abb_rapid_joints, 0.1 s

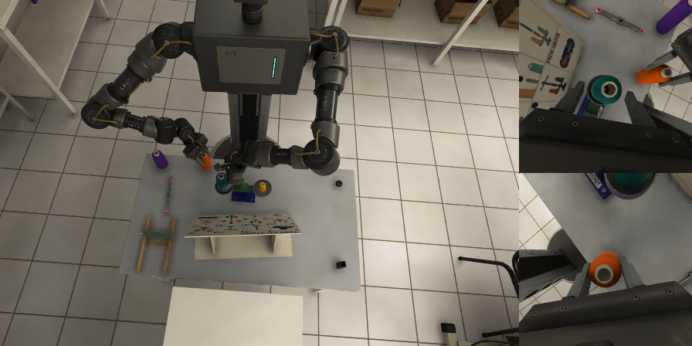R joints 37 53 -99 130 -28 -52 -116, 246 -196 93, 16 32 -93, 89 -45 0, 48. L joints 80 -1 -117 105 -40 -25 -75, 373 -99 176, 7 -43 -90, -99 -17 1, 74. Torso joints 842. Base. Camera 871 -4 1388, -40 4 -92, -1 100 5
T_ROB_R: MoveAbsJ [37.2,52.8,-99.1,130.3,-28.4,-52.3,-116.2], vmax, fine, tool0;
T_ROB_R: g_MoveTo 48.5;
T_ROB_L: MoveAbsJ [79.9,-1.0,-117.0,105.3,-40.2,-25.5,-74.7], vmax, fine, tool0;
T_ROB_L: g_MoveTo 73.6;
Set_torso [842.4];
Set_base [0.0,0.0,0.0];

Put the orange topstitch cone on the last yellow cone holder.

T_ROB_R: MoveAbsJ [47.9,46.5,-105.4,137.1,-42.4,-57.4,-93.9], vmax, fine, tool0;
T_ROB_R: g_MoveTo 42.8;
T_ROB_L: MoveAbsJ [82.4,4.4,-116.7,112.0,-40.8,-26.1,-74.1], vmax, fine, tool0;
